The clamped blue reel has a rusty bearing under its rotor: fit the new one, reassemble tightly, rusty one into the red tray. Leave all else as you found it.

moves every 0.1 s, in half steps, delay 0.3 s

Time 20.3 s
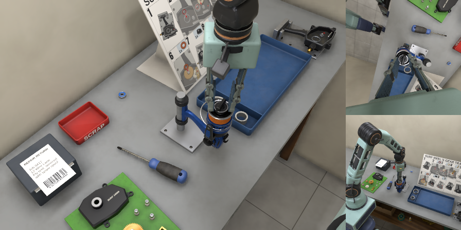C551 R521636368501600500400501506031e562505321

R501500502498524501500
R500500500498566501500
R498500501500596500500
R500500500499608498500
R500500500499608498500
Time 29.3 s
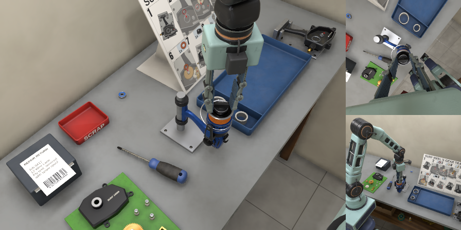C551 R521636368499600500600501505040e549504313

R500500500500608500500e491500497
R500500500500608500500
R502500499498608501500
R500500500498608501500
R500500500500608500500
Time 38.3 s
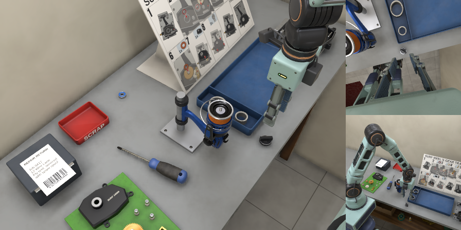C551 R555650374500600500565500576045e560508325

R410468482497526499500
R401486481497524499500
R396494480498522501500
R407504482501520502500
R440528488500518500500
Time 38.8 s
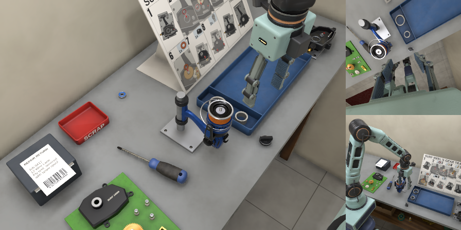C551 R541631372500600500581500558073e557501310

R471542496498516501500
R492542498
R499530498
R500516500501500502500
R500508500
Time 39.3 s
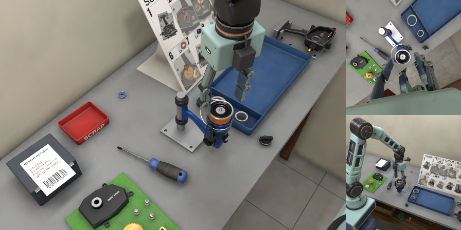C551 R521635368501600500591499542073e549504313

hold
hold
R500500500500500500460
R500500500500500500460
R500500500500500500460
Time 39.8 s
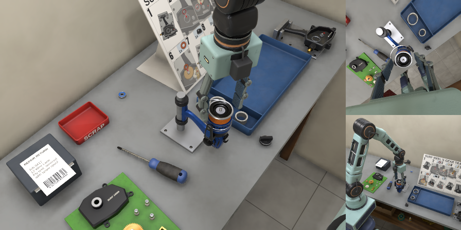C551 R521640368500600500591500541073e548505316

R500500500500500500460
R500500500500500500490
R500500500500500500490
R500500500500500500490
hold
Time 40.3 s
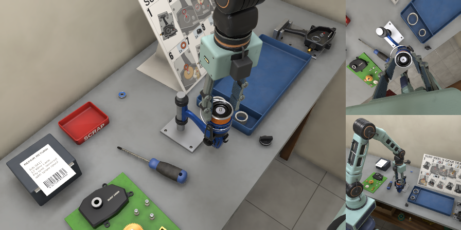C551 R521640368500600500591500541056e548505316

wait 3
R500476500500504500500
R500450500500508500500
R500434500500512500500
R498434501500512500500
R491438508500512500500
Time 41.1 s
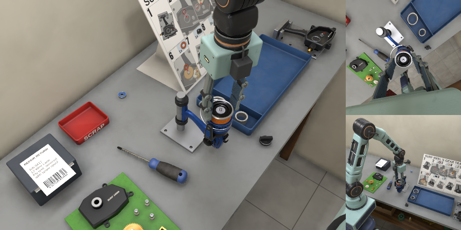C551 R521638368500600500591500540055e548504314

R480446521500514500500
R460472545500516500500
R439496567500516500500
R429510576500516500500
R425510579500518500500
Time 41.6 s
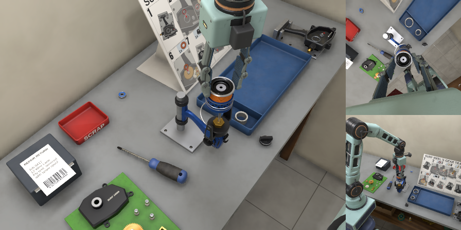C551 R519621370500600500596500529055e552501306

R429510576501518502500
R429512576503518501500
R430522575503518501500
R436538566501520502500
R454564549501520502500
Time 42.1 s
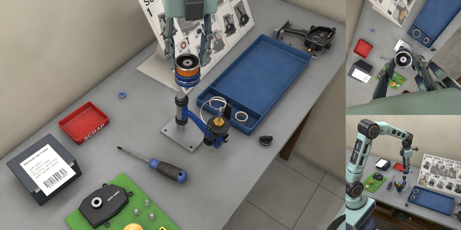C551 R502622390501600499599500514055e539511323

R473586531504520502500
R487598514504520502500
R498604501501518502500
R502606499501518502500
R502604499500518500500
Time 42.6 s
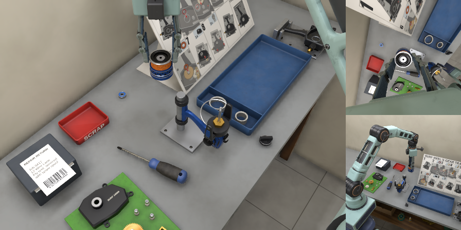C551 R487636405501600500600499495055e527527337

R500582500500514500500
R503562501503508501500
R503544501503504501500
R502530499
R499516498
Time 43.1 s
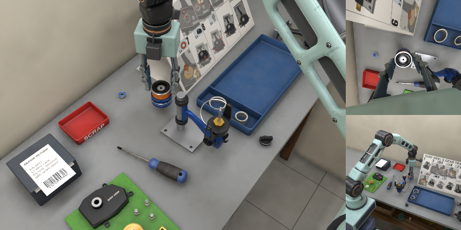C551 R487663406500600499598500479055e520540345

R499508498
hold
hold
R500500500
hold
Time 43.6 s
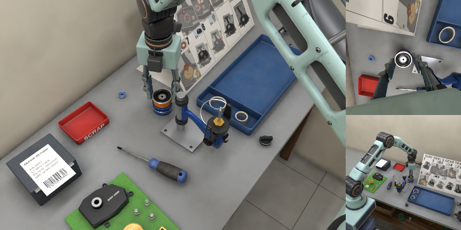C551 R487670406500600501597500477055e519543346

hold
hold
R500500500500500500517
hold
hold
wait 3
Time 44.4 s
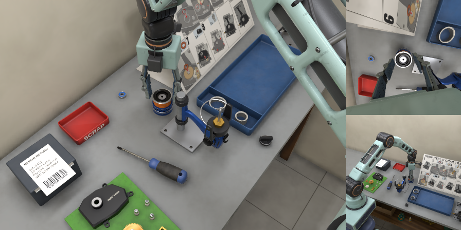C551 R487670406500600501597500477069e519543346

R500490500500504500500
R500466500500512500500
R499438498498522501500
R499414498498530501500
R502402499500534500500
R502400496500536500500
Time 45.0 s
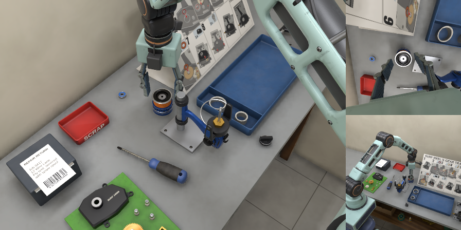C551 R487667406500600501596500473073e519541345

R509410489499538498460
R523428477499536498460
R537444462500536500460
R553462446500536500467
R562476435497536499500
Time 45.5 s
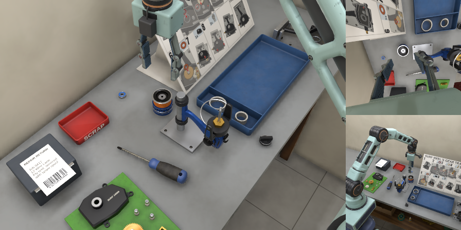C551 R488642404500600501583501445072e522529336

R567486429497536499500
R570488425499536498500
R571488424499536498500
R568490426499536498500
R566496430499536498500
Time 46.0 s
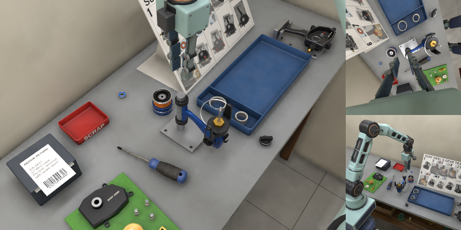C551 R502632390499600500560501420031e530514321

R555504440497530499500
R534518464497516499500
R514526488499506498500
R503520498
R502508499
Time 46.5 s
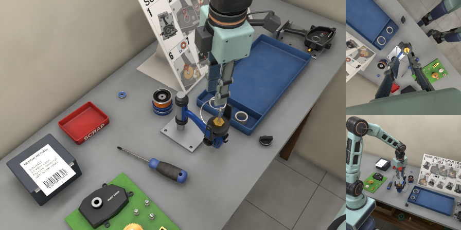C551 R519631370499600501531501405031e541504307

hold
R500500500
R500500500
hold
R500504500500504500500
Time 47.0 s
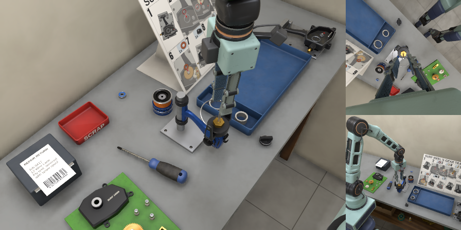C551 R521635368500600500529500404031e540504308

R500516500500516500500
R500524500500528500500
R500528500500532500500
R500528500500532500500
R500528500500532500500
R500528500500530500500
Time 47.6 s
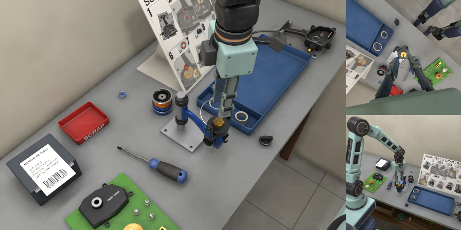C551 R521638368500600500518500402031e538505309

R500528500501528502500
R500528500501522502500
R501524502
R500520500500502500500
R500512500
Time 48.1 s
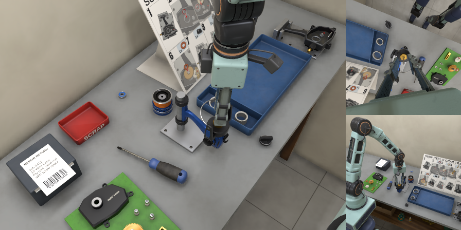C551 R521645368500600500489500401031e533508313

hold
hold
R500500500500500500469
hold
hold
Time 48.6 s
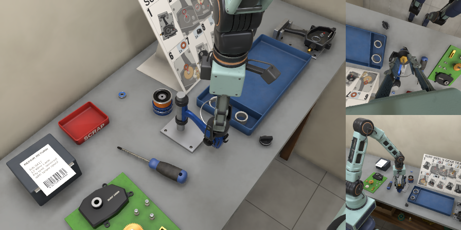C551 R521650368500600500484500401031e531510315

hold
hold
hold
R499498503500498500500
R500500500500464500500
